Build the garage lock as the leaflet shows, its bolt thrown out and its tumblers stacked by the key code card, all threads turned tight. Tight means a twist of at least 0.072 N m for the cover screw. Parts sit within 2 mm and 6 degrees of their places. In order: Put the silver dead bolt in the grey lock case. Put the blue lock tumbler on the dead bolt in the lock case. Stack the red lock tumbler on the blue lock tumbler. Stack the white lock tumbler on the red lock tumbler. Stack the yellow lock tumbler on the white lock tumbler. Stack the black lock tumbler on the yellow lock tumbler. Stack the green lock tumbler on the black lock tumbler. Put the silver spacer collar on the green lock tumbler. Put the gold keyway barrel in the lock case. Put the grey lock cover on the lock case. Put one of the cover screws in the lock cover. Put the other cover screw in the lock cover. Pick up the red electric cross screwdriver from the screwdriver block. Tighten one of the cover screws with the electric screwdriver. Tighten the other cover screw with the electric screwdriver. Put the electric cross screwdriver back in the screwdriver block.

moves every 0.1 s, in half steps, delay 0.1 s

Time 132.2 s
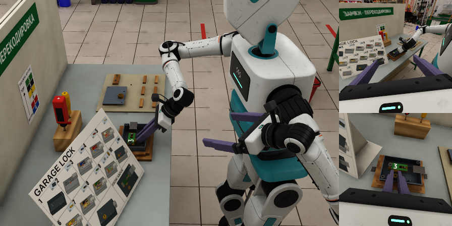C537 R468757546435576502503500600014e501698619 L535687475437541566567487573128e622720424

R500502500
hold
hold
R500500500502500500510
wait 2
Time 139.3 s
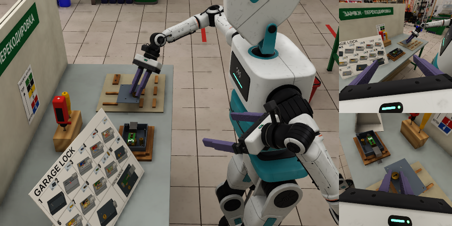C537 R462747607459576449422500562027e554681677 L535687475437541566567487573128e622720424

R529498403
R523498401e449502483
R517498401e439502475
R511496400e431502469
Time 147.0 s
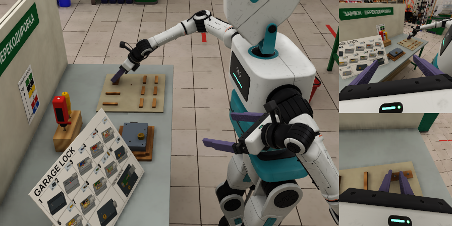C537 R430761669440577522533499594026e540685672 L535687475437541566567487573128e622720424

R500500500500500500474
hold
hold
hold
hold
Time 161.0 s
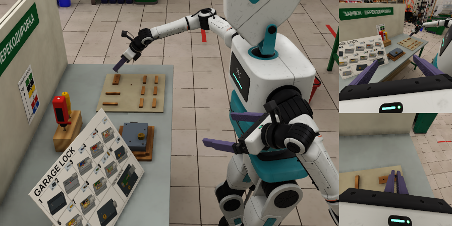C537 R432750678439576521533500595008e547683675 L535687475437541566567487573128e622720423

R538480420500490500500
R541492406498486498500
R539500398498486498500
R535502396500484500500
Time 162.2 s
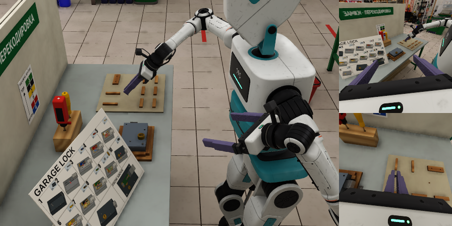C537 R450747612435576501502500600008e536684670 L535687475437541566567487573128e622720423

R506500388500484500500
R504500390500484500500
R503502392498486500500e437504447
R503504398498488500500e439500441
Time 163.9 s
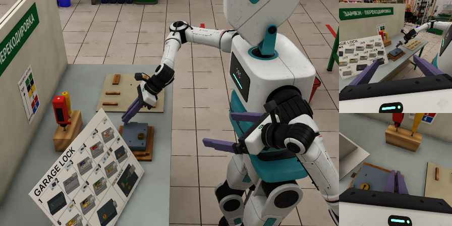C537 R452750568436576489483500599008e512689648 L535687475437541566567487573128e622720423

R500510500
R500510500
R500510500
R500508500
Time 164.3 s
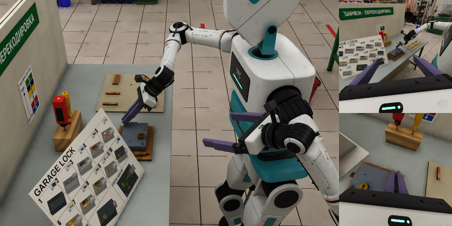C537 R452752568436576489483500599008e512690648 L535687475437541566567487573128e622720423

R500506500
hold
hold
hold
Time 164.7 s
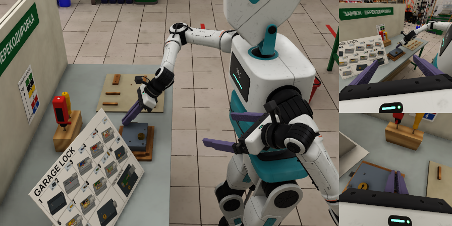C537 R452753568436576489483500599008e512690647 L535687475437541566567487573128e622720423

R500498500500500500510
hold
hold
hold
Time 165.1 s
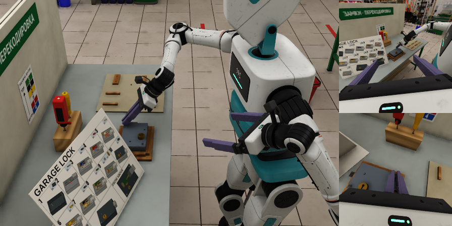C537 R452753568436576489483500599018e512690647 L535687475437541566567487573128e622720423

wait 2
R500494500
R498484500500500500540
R488470497500502502540
R476460493500502502527
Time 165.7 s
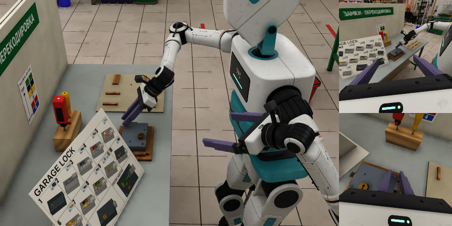C537 R451750568436576489484500599050e512689647 L535687475437541566567487573128e622720423

R457452484500504504500
R441448479500506504500e476478465
R429448476500506506500e474472461
R423448476500506506500
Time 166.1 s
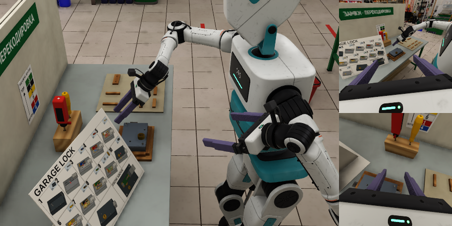C537 R440739564434574491487500599066e507684641 L535687475437541566567487573128e622720423

R423448474500508506500
R423446474500508508500
R421448474500508508500
R423450476500508508500
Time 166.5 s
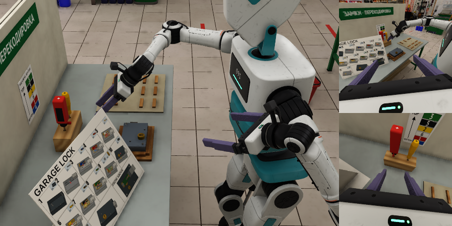C537 R423728559430571495493499600066e501680629 L535687475437541566567487573128e621720423

R429452476500506508500
R437456479498504508500
R453468486498504506500
R470480492500504504500
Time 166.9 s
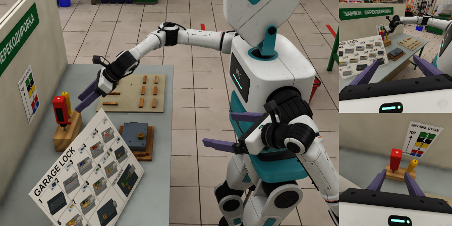C537 R408718554427568498498500600066e498677618 L535687475437541566567487573128e622720423

R486490495
hold
R498500500500500502500
hold
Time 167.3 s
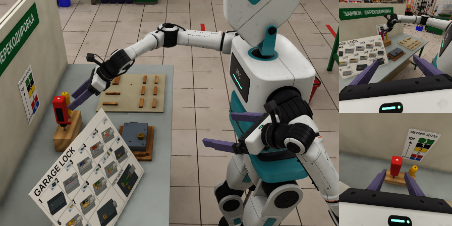C537 R406716553426567499499500600066e498677616 L535687475437541566567487573128e622720423

R498502500
R492510500
R482518501500502500500
R468530498500504500500
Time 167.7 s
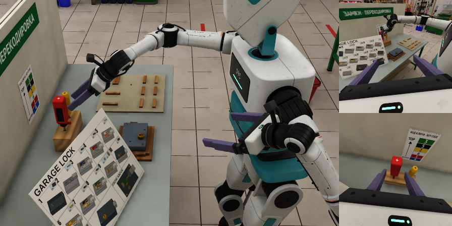C537 R404718553426567499499500600066e498678614 L535687475437541566567487573128e622720423

R456540496500506500500
R452544500500506500500
R454542500
R458540500
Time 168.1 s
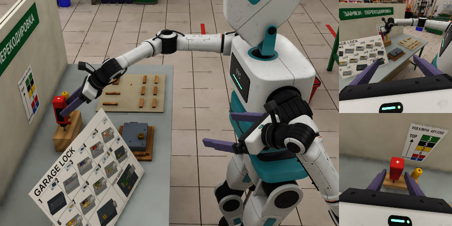C537 R393728553426567502503500600066e497682605 L535687475437541566567487573128e622720423

R464534500500500502500
R474522501
R484512501
hold
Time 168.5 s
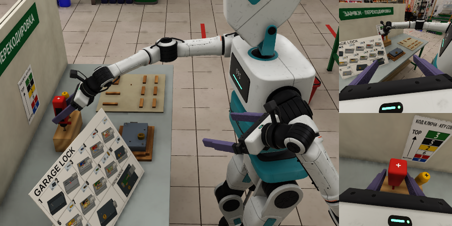C537 R388733553426567502503500600066e497685598 L535687475437541566567487573128e622720423

hold
hold
R500500500500500500460
R500500500500500500460
R500500500500500500460
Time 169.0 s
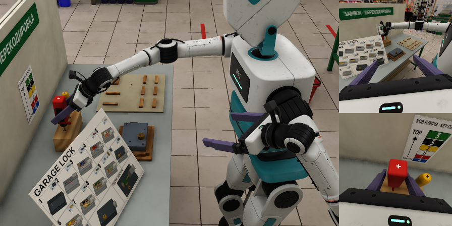C537 R387733553426567502503500600066e497685598 L535687475437541566567487573128e622720423

hold
R500500500500500500460
R500502500500500500460
R500502500500500500490
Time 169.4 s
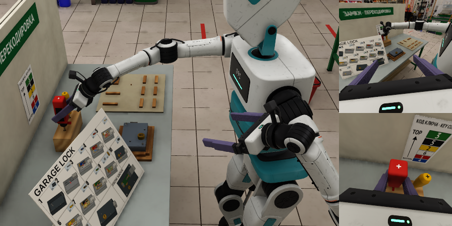C537 R387733553425567502503500600042e497685598 L535687475437541566567487573128e622720423

R500502500500500500490
R500502500500500500490
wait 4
R500492500
R500480500
R500458500
R500440500
R500430500
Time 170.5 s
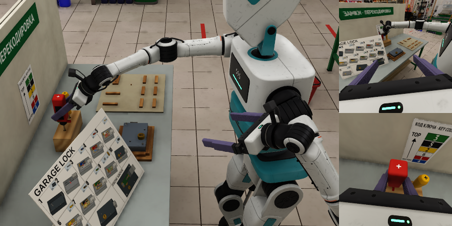C537 R387728553426567502503500600042e497682598 L535687475437541566567487573128e622720423

R502428500
R506430500
R512438501
R526454505
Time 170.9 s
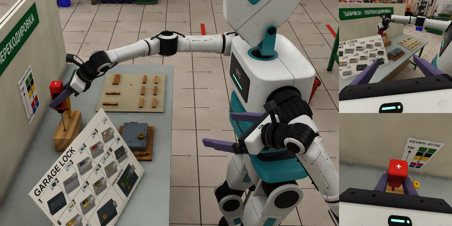C537 R388713553426567502503500600042e497675599 L535687475437541566567487573128e622720423

R544472510
R563488513e504486572
R579500512
R592506511
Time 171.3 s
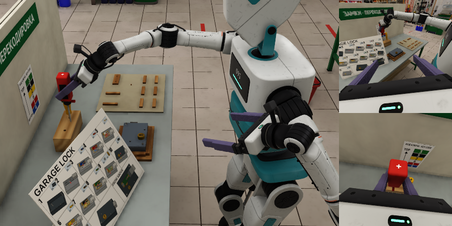C537 R399708555425566502503500600042e498672613 L535687475437541566567487573128e622720423

R596508509
R598510505
R598510497
R597510489
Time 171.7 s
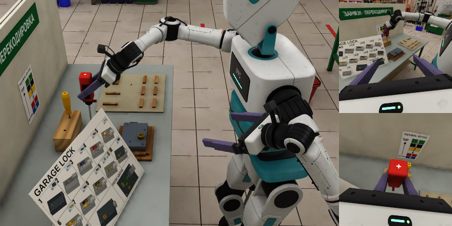C537 R420710557425566502503500600042e500673625 L535687475437541566567487573128e622720423

R597510483
R595512477e500492498
R592510471
R586508460
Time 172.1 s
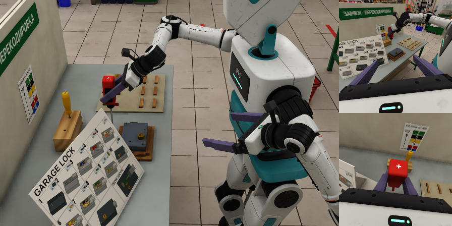C537 R441712552425566502503500600042e500672625 L535687475437541566567487573128e622720423

R581508452
R577508448
R573508448e491486439
R558510457e497472448
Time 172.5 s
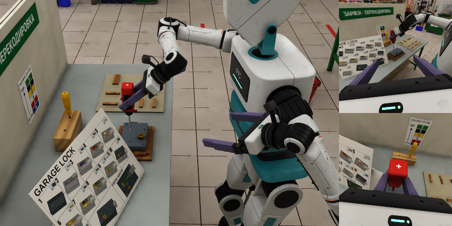C537 R458714542425567502503500600042e498670613 L535687475437541566567487573128e622720423

R542514470e500472462
R523514485e503476476
R510512495e502484492
Re502492496
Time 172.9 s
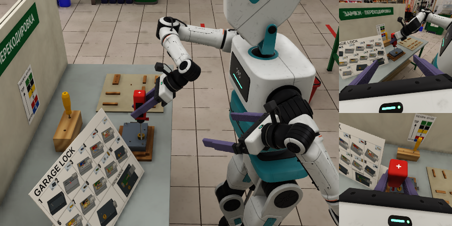C537 R466716536425566503503500600042e498665607 L535687475437541566567487573128e622720423

hold
R500498500
hold
hold
R500504500
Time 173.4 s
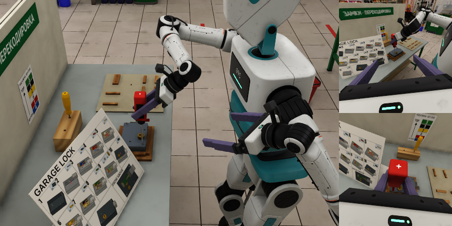C537 R466717536426567502503500600042e498665607 L535687475437541566567487573128e622720423

R500508498
R502508498
R502506498
hold
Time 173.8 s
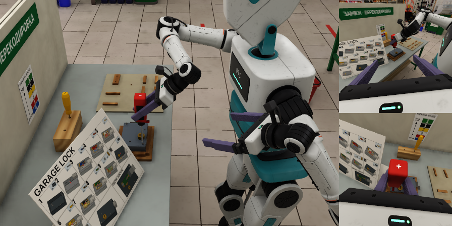C537 R466719536426567502503500600042e498666607 L535687475437541566567487573128e622720423

R500500500
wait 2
R502502500
R502506500
R500508500
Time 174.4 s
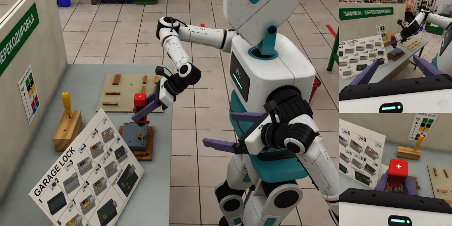C537 R466720536426567502503500600042e498667607 L535687475437541566567487573128e622720423

R500506500
R500508500
R498508500
R498512500
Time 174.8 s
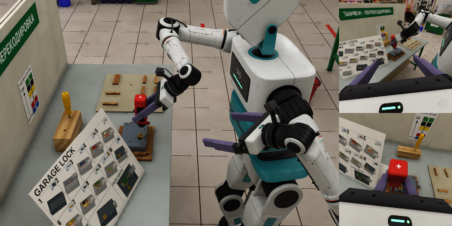C537 R466720536426567502503500600042e498667606 L535687475437541566567487573128e622720423

hold
hold
R498514500
hold
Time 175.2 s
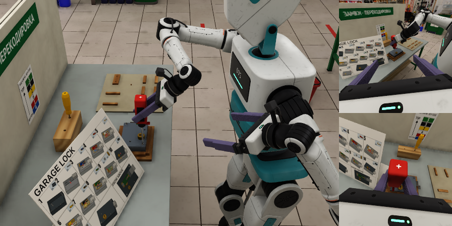C537 R466721536426567503503500600042e498667606 L535687475437541566567487573128e622720423

hold
hold
hold
hold
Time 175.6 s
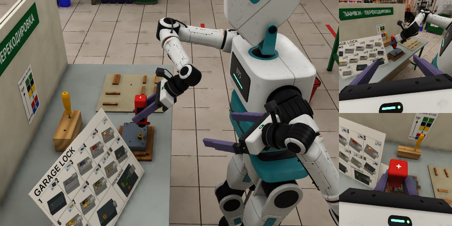C537 R466721536426567503503500600042e498667606 L535687475437541566567487573128e622720423

hold
hold
hold
hold
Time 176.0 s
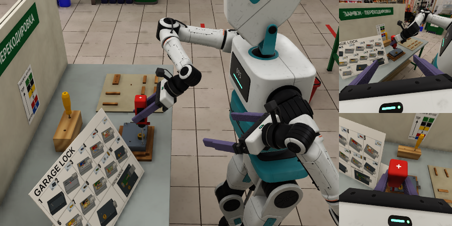C537 R466721536426567503503500600042e498667606 L535687475437541566567487573128e622720423

R498514500
hold
hold
hold
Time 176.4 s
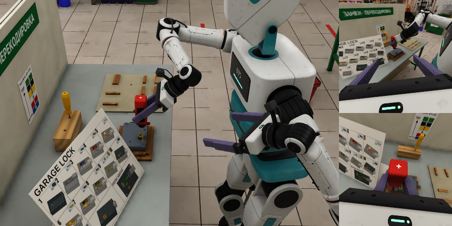C537 R466721536426567503503500600042e498667606 L536687475437541566567487573128e622720423

hold
hold
hold
hold
